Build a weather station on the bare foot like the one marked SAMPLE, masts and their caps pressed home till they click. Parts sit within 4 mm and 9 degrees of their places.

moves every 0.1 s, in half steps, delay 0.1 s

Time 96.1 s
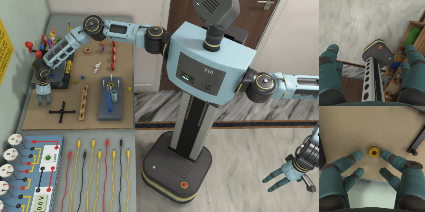C552 R375775465483598495532501405031t518476631i519523631m481523631r481477631e445685500 L638735350500600500405500468112t519566631i519434631m481434631r481566631e680670414

R501498492507500477500
R501498496503500490500
R502498502
hold
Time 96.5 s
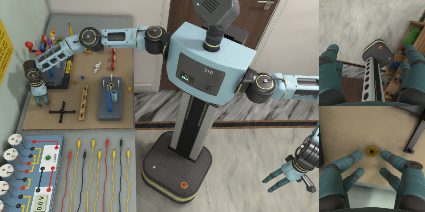C552 R375775464498600499532500405031t518476631i519523631m481523631r481477631e443690486 L638735350500600500405500468112t519566631i519434631m481434631r481566631e680670414

hold
hold
hold
R502506500
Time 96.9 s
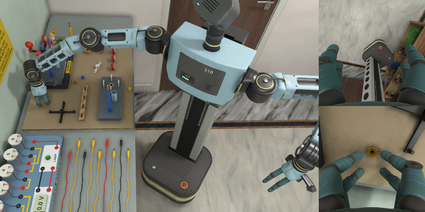C552 R375775464498600499532500405031t518476631i519523631m481523631r481477631e443690485 L638735350500600500405500468112t519566631i519434631m481434631r481566631e680670414

R504514499500498502500
R504514501
hold
hold
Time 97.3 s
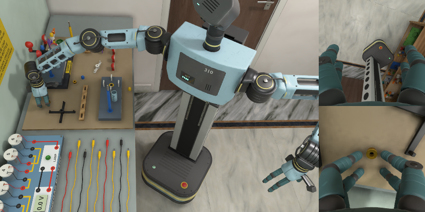C552 R375776464497600499533500406031t518476631i519523631m481523631r481477631e443691485 L639735350500600500405500468112t519566631i519434631m481434631r481566631e680670414

Ri500501500
Rt501501500
hold
Rt500504500i500496500m500496500r500504500
Rt500504500
Rt500504500
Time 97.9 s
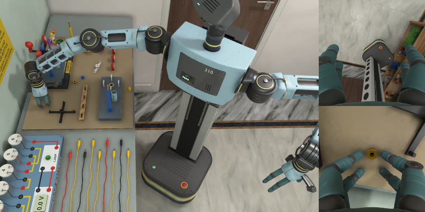C552 R375776464497600499533500406028t519478631i519523631m481521631r481478631e443691485 L639735350500600500405500468112t519566631i519434631m481434631r481566631e680670414

Rt500504500i500496500m500496500r500504500
Rt500504500
Rt500504500i500496500m500496500r500504500
Rt500504500m500496500r500504500
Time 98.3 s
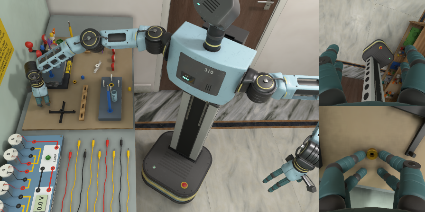C552 R375776464497600499533500406021t519482631i519519631m481517631r481483631e443691485 L639735350500600500405500468112t519566631i519434631m481434631r481566631e680670414

Rt500505500i500496500
Ri500496500m500496500r500504500
Rt500502500i500501500m500496500
Rt500499500i500501500r500504501
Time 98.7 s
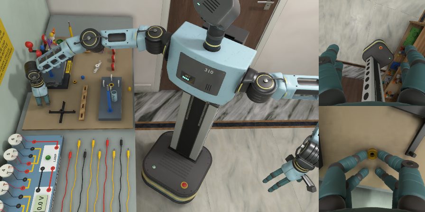C552 R375776464497600500533501406016t519485631i519517631m481513631r481487630e443691485 L639735350500600500405500468112t519566631i519434631m481434631r481566631e680670414

Rm500496501r500504501
Rm500496500r500504500
Rm500496500r500505500
Rm500495500r500505500
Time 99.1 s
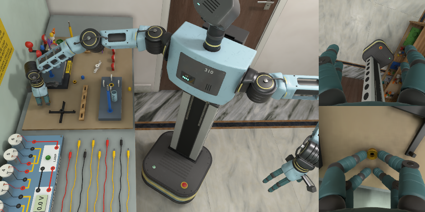C552 R375776464497600500533500406017t519484631i519517631m481509631r481491631e443691485 L639735350500600500405500468112t519566631i519434631m481434631r481566631e680670414

Rt500502500i500498500m500497499r500503499
Rt500505498i500493498m500493497r500507496
Ri500492498
R500502500t500506498r500507496
R498498500m500493497r500507497
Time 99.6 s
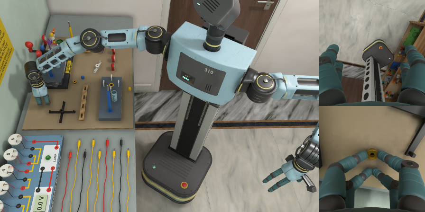C552 R375776464497600499533500406015t519485630i519516630m481506631r481494630e443691485 L639735350500600500405500468112t519566631i519434631m481434631r481566631e680670414

R498496500i500493498
R500492500
R502486502
R504478501
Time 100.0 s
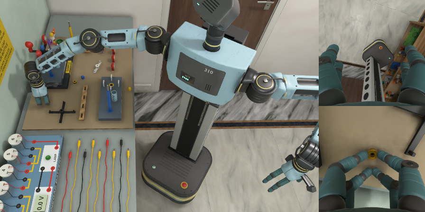C552 R375776464497600499533500406014t519486630i519517631m481506631r481494630e443690485 L638735350500600500405500468112t519566631i519434631m481434631r481566631e680670414

R518470500
R540462495
R569460488
R595464483
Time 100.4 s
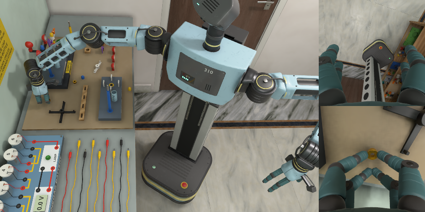C552 R377772463497600500533501406014t519486630i519517631m481506631r481494630e443686491 L638735350500600500405500468112t519566631i519434631m481434631r481566631e680670414

R610470479
R618474476
R618478476
R616482478t500504499i500491497
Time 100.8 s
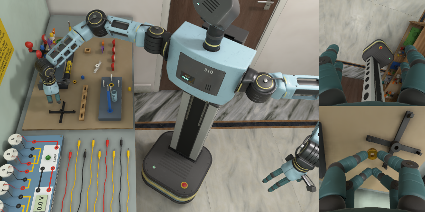C552 R393767460496600499533501406014t519486630i519517631m481506631r481494630e448683508 L639735350500600500405500468112t519566631i519434631m481434631r481566631e680670414

R606486481
R595494483
R577504487
R557516490
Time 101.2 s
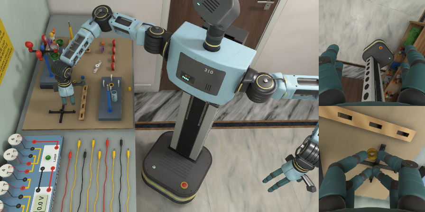C552 R411764456496600499533501406014t519486631i519516631m481506631r481494630e453683517 L639735350500600500405500468112t519566631i519434631m481434631r481566631e680670414

R536520495
R518514498
hold
hold
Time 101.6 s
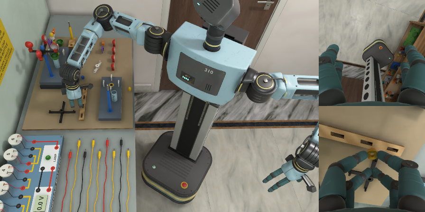C552 R419767455497600499533501406014t519485631i519516631m481506631r481494630e454683518 L639735350500600500405500468112t519566631i519434631m481434631r481566631e680670414

hold
hold
B496497500
B488491500
B479485500
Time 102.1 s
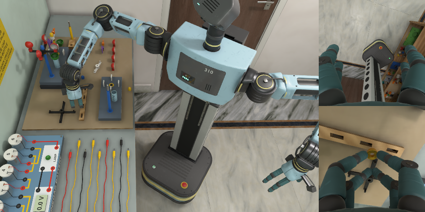C552 R419767455497600500533501406014t519485631i519516631m481506631r481494630e454683518 L639735350500600500405500468112t519566631i519434631m481434631r481566631e680670414

B471479500
B463474500
B456470500
B452466500
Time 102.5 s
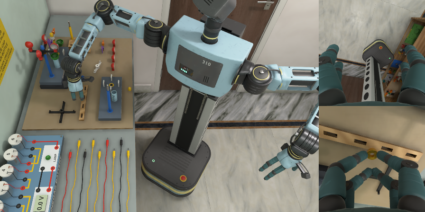C552 R418767470497600499533501406014t519485631i519516631m481506631r481494630e453683533 L638735365500600500405500468112t519566631i519434631m481434631r481566631e679670430

B448463500
B446461500
B444460500
B444460500
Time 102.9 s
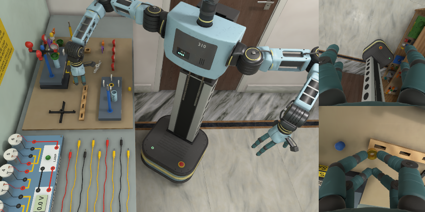C552 R416767496497600499533500406014t519485631i519516631m481506631r481494630e451683559 L636735392500600500405500468112t519566631i519434631m481434631r481566631e677670456

B446462500
B449464500
B454467500
B459471500
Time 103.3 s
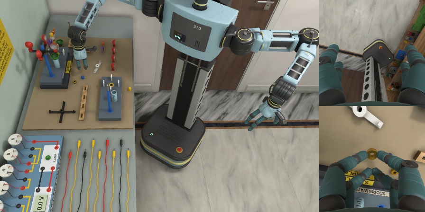C552 R414767525497600499533500406014t519485631i519516631m481506631r481494630e448683588 L633734421500600500405500468112t519566631i519434631m481434631r481566631e675670484

B466476500
R501500496 B473481500
B481487500
B490493500
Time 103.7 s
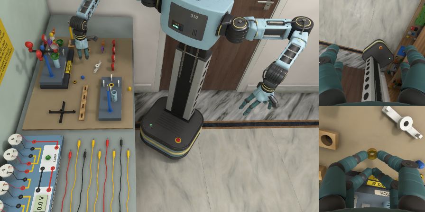C552 R412767544497600499533500406014t519485631i519516631m481506631r481494630e447683606 L632734440500600500405500468112t519566631i519434631m481434631r481566631e673670503

hold
hold
hold
hold
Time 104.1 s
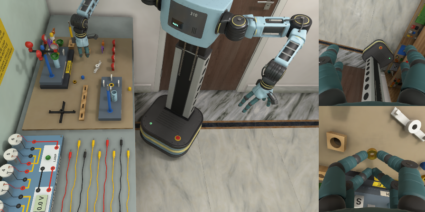C552 R412767547497600499533500406014t519485631i519516631m481506631r481494630e447683609 L632735442500600500405500468112t519566631i519434631m481434631r481566631e673670506

hold
hold
hold
hold
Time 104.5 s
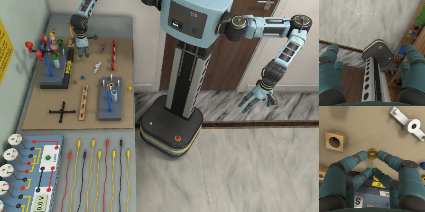C552 R412767547497600499533500406014t519485631i519516631m481506631r481494630e447683609 L632735442500600500405500468112t519566631i519434631m481434631r481566631e673670506

hold
R505480491500498500500
R511458480500494500500
R522440455500490500500
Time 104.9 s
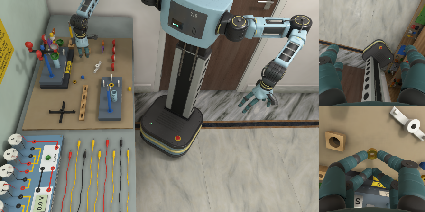C552 R412767546497600499533500406014t519485631i519516631m481506631r481494630e447683609 L632735442500600500405500468112t519566631i519434631m481434631r481566631e673670506

R533432431500488500500
R542430409500486500500
R548432396500484500500
R552436392500484500500
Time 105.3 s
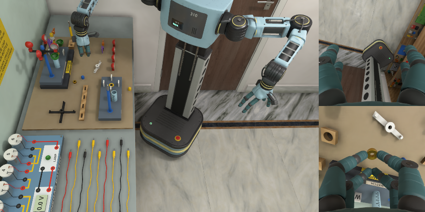C552 R417756536497600499539500408014t519485631i519516631m481506631r481494630e445682606 L632735442500600500405500468112t519566631i519434631m481434631r481566631e673670506

R552436392500484500500
R552436392500484498500
R552436392500484498500
R552436392498484498500e479474406
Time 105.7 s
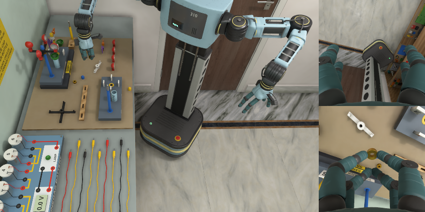C552 R425745518497600499547501412014t519485631i519516631m481506631r481494630e439680593 L632735442500600500405500468112t519566631i519434631m481434631r481566631e673670506

R550438392498484500500e485470403
R552436392498484500500e492466396
R552436392498484500500
R552436394500484500500
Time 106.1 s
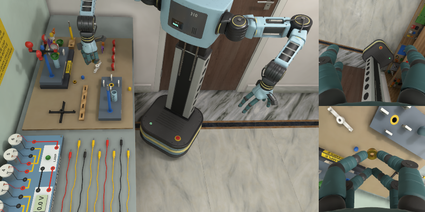C552 R433735499497600499555501417014t519485631i519516631m481506631r481494630e436676576 L632735442500600500405500468112t519566631i519434631m481434631r481566631e673670506

R552436394500484500500
R552436394498484500500
R552438394498484500500
R550438394498484500500
